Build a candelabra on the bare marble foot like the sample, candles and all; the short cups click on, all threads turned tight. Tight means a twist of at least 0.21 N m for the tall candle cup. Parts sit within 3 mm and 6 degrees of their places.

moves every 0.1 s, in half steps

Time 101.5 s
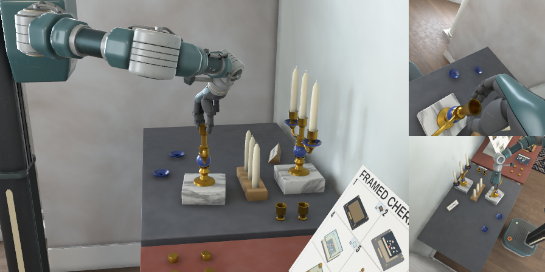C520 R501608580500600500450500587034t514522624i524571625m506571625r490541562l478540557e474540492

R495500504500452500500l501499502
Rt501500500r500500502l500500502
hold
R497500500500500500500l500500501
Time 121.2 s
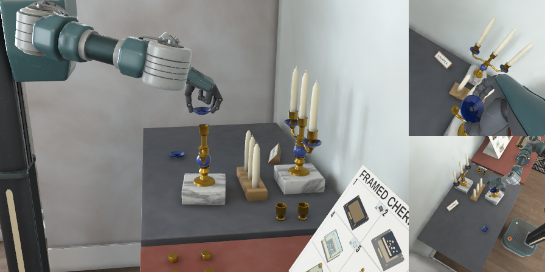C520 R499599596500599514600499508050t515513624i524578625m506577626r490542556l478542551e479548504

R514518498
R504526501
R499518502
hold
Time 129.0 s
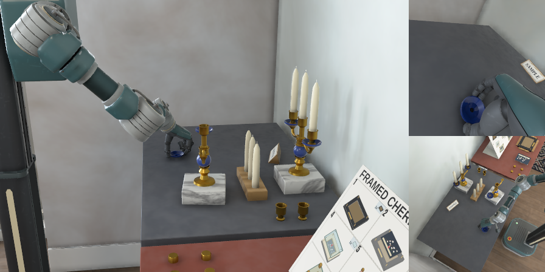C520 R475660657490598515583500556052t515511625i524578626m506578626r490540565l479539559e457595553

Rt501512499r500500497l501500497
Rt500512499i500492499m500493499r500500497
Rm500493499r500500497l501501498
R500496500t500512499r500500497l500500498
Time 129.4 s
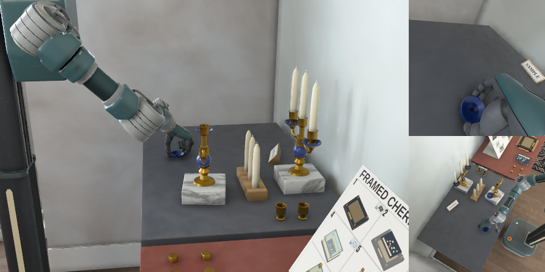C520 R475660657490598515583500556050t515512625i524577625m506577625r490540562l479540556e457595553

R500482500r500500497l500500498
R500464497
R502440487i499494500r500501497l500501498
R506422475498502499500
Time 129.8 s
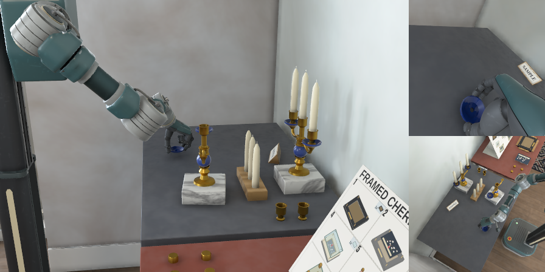C520 R475653656490598515583500556050t515512625i524577626m506577625r490540559l479540554e459594551

R509410462500504500500e538470460
R509406452500506500500i499494499r500501499l500501498
R512406445499506502500
R511410442499506502500
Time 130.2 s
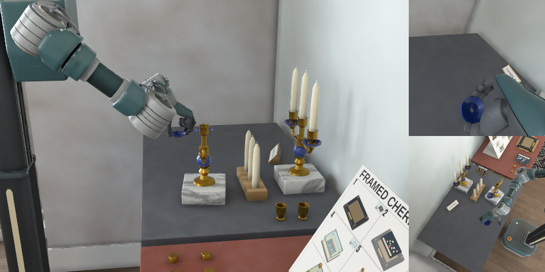C520 R477634646491598515584500554050t515511625i524577626m506577625r490541557l478541551e466588542

R515412440500506500500r499501499e529466447
R515414437500508500500e528462446
R515416433497508500500
R515420430497508500500
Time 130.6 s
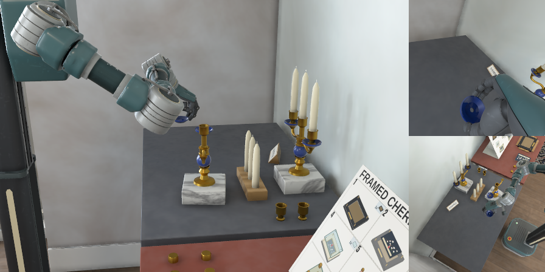C520 R480618635492598516587500550050t515512625i524577626m506577625r490542556l478541551e471581530

R517426427500508500500
R518430422500510500500
R520438416499510502500e506464426
R520448412499508502500e499462418
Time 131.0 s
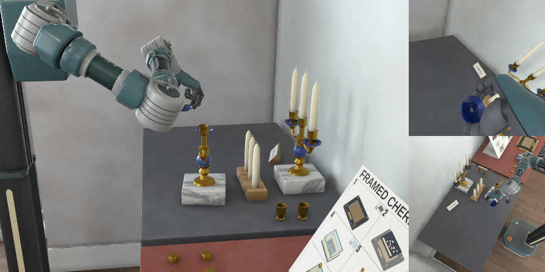C520 R484602616493598516590500543050t515512625i524577626m506577625r490542556l478542551e473575517

R522460406500508500500e487466410
R520468402498508499500
R521478400497510500500
R521486400499510502500
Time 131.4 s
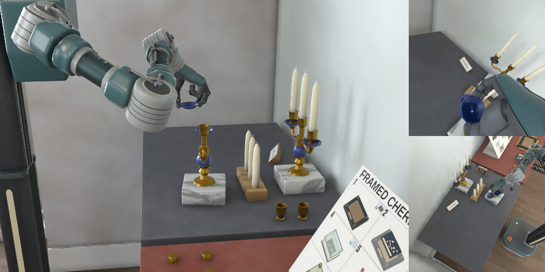C520 R489595599494599516592499539050t515512625i524577626m506577625r490542556l478542551e469568498

R522494398500508500500
R523498397500506500500
R523500397499506502500e433464407
R522502398499508502500e430458412
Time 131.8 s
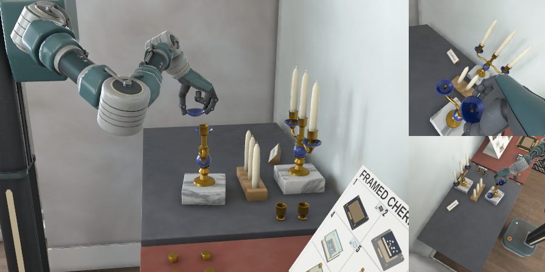C520 R494594577494598517594500533050t515512625i524577626m506577625r490542556l478542551e456563478

R522506398498508499500e426458421
R520512402498506499500e423460429
R516524414
R513534433500502500500
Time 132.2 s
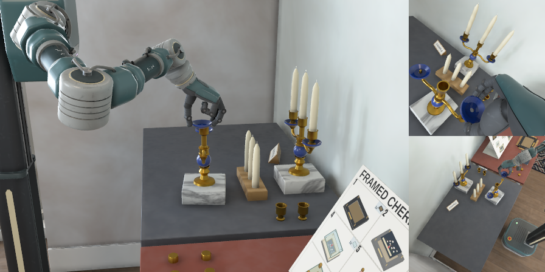C520 R499597554495599516596500529050t515512625i524577626m506577625r490542556l478542551e442555464

R508534461
R502528487
R498516499
R498506503
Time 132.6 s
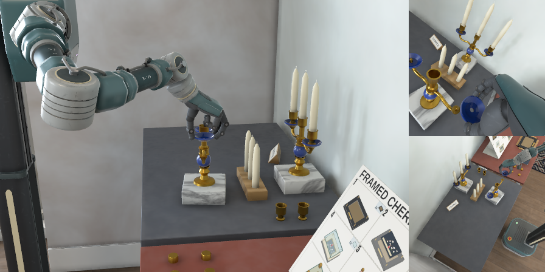C520 R501603548495599517596500528050t515512625i524577626m506577625r490542556l478542551e437554461

hold
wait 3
R498498503
R497498505
hold
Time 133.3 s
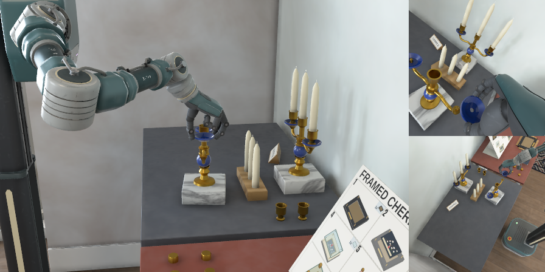C520 R501603549495599516596500528050t515512625i524577626m506577625r490542556l478542551e438554461

R498498503
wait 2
R497514518
R497528529503500500500
R495538531
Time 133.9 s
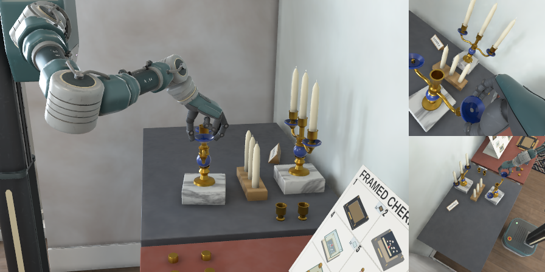C520 R501606552495598517596500528050t515512625i524577626m506577625r490542556l478542551e439557463

R496536524
R495528514501500498500
R495520507
R497516500
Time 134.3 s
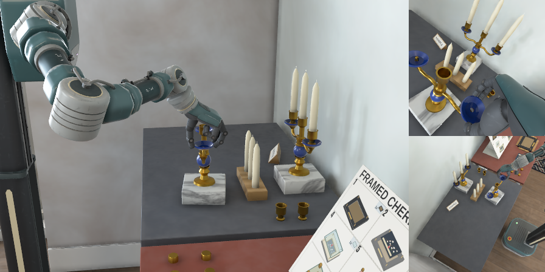C520 R500612555496598518596499528050t515512625i524577626m506577625r490542556l478542551e440561465

R499516502
R498518503
R498518503
R496516502
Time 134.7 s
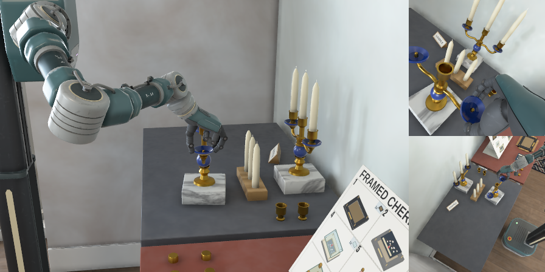C520 R500615555496598518596499528050t515511625i524577626m506577625r490542556l478542551e440562465

R497512500
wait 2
Rt500510499i500495499m500496499r500501500
Rt500503500i500498500m500499500
Rt500499500i500501500m500501500r500499500
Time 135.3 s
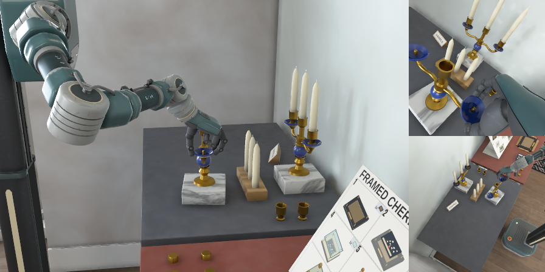C520 R500617555496598518596499528051t515511624i524577626m506577625r490543556l478542551e439563465

R499498502t500499500i500502500m500501500r500499500
R498484499t500498500i500502500m500502500
R501466496t500498500i500502500m500503500
R507450490500504500500t500495500i500507500m500507500r500500501l500499501
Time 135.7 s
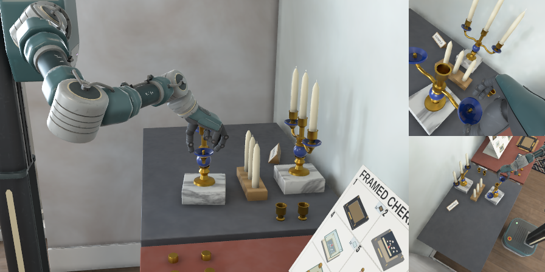C520 R501613554496598518596499528056t515508625i524580626m506580625r490542556l478541551e439561465

R520444482502508501500t500494500i500510500m500509500r500498503
R543456474504516501500t500497500r500499506l501498505
R563476466506522502500i499504500l501499504e507484497
R575494462509528501500t500501500r500500503e509492501
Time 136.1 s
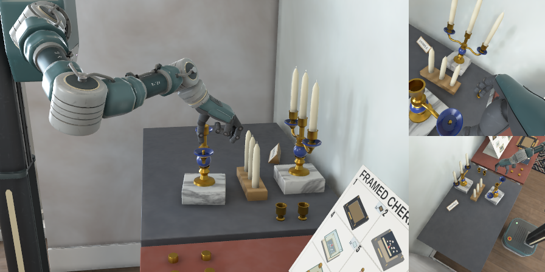C520 R511605548497597522599499516069t515504625i524589626m506588625r490540562l479539555e440558464

R580502463510532500500r500500502l500500502
R576512465510534500500r500500502
R572518467510534500500r500500502l500500502
R563528469510534500500r500500502
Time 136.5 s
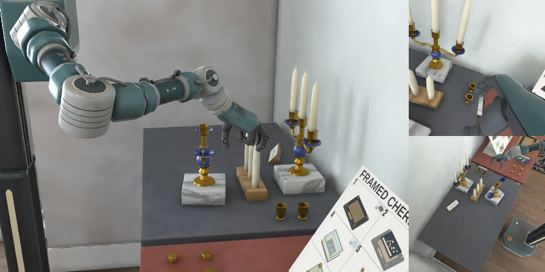C520 R527608540503595530600500492068t515505625i523589626m506588625r490540564l478539557e443560466

R558538472510534497500r500500502l501500502
R550550477510534497500
R547558479510534497500
R544568482509536494500l500500501
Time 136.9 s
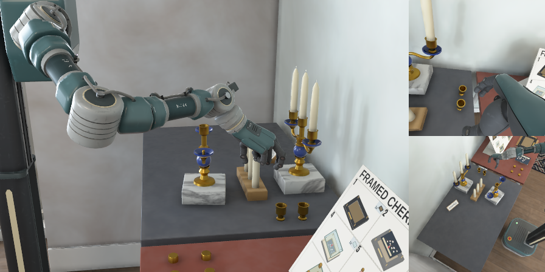C520 R539619535511593536595501468068t515505625i523589626m506588625r490540566l479539559e446566471

R544576487509534494500
R539580496509530494500e515548542
R533580501506526495500
R523566509502518497500
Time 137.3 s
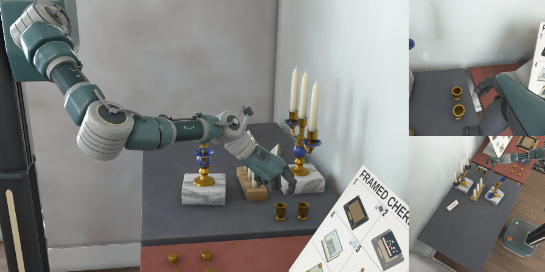C520 R548636534522590537586500449068t515505625i523589626m506588625r490540566l479539559e448576479

R514546512501508498500
R506522509
hold
hold
hold
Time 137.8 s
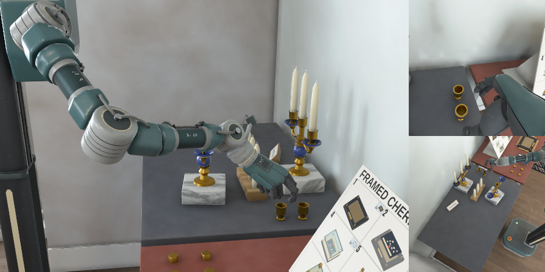C520 R549640535523590538585500448068t515505625i523589626m506588625r490540566l479539559e449580483

R505522511t500505500i500496500m500494500
R511544520t500510500i500491500m500489500
R513554524t500511500i500490500m500493500
R511548520t500504500i500496500m500495500
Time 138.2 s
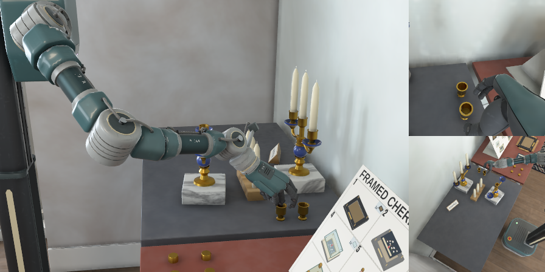C520 R551647538522590538585500448052t515513625i523581626m506579626r490540566l479539559e451584488

R509540516t500503500i500496500m500498500
R505530513t500501500i500498500e510510524
R501516508t501506499i500496499m500496499r500500498l500500498e510504514
Rt501500500i500499500m500499500r500500501l501500500
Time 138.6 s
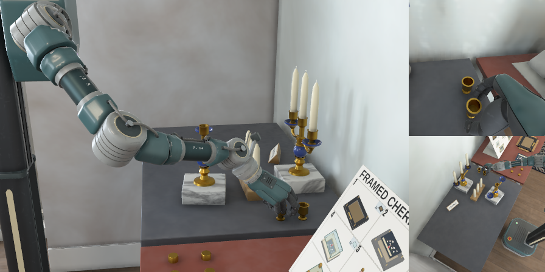C520 R553654540522590538585500448047t515516625i523578626m506577626r490540566l479539559e452587493

Rt500501500r500500501l500500501
Rt500499500r500500501
hold
R499498502
Rt500505500i500494500m500495500
R500500503500502500500
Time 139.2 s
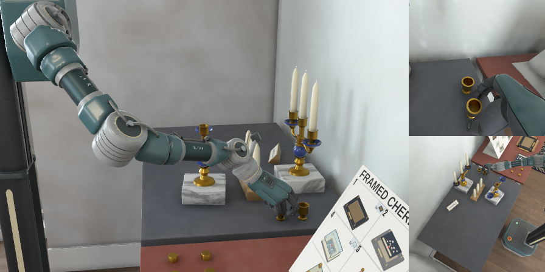C520 R553654540523590537585500448040t515519624i523574626m506574626r490540566l478539560e452587493

Ri500494500m500495500
R499498502t500504500i500494500m500494500
Ri500494500m500495500
Rt499504500i500494500m500494500
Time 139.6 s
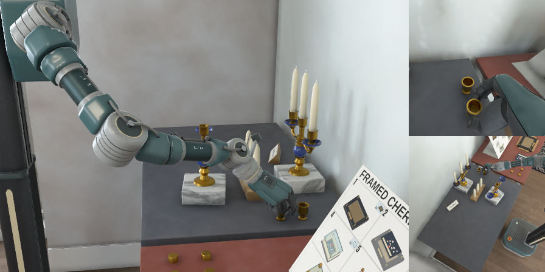C520 R553654540523590537585500447029t516523624i523567626m506567626r490540566l478539560e453587493

Rt499504500i500493500m500494500
Rt499500500i500498500m500499500
Rt501508498i500496498m500497498r500500499l501500499
Rt502516496i499493497m500494497r500500497l501500497
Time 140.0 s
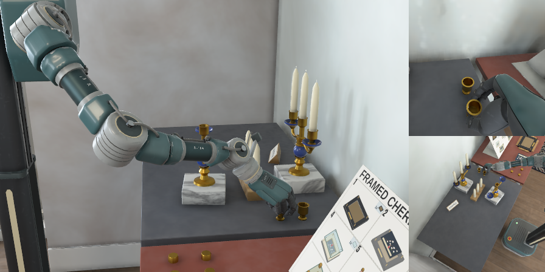C520 R553654540523590537585500447026t515524624i524565626m506566625r490540566l479539559e453587493

Rt502522494i499490497m499491496
Rt502520494r500500497l501500497
Ri498489497m499490496r500500497l501500497
Rt502519495
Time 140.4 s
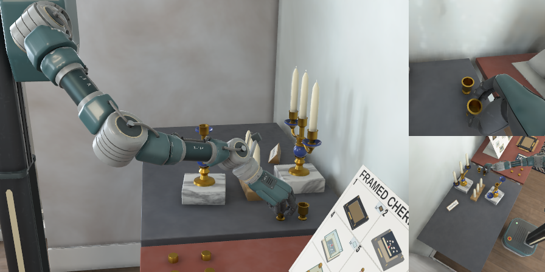C520 R553654540523590537585500447024t515526624i524565626m506565625r490540562l479539555e453587493

Ri498488496r500500497l500500498
R499490502r500500497l500500498
R499474502
R494450505i498489497m500491497r500501497l500501498
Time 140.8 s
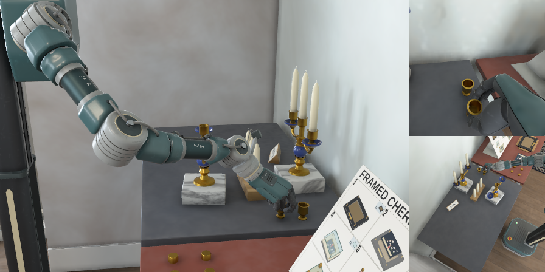C520 R553651541523590537585501447024t515526624i524564625m506565625r490540559l479540553e453586493

R488426511500496500500
R480410522498492499500e501468467
R472404529498490499500r500501499l500501499e504464466
R466406538500488500500e502466470
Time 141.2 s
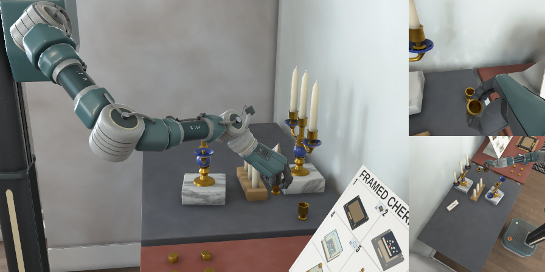C520 R549633545521590538588499452024t515526624i524564626m506565625r490541557l478541552e452580486

R464406541500484500500e503468475
R459408545499482502500t503520494r499502499l500501499e505468479
R455412547497482500500e507470483
R451418553498482499500e508474489
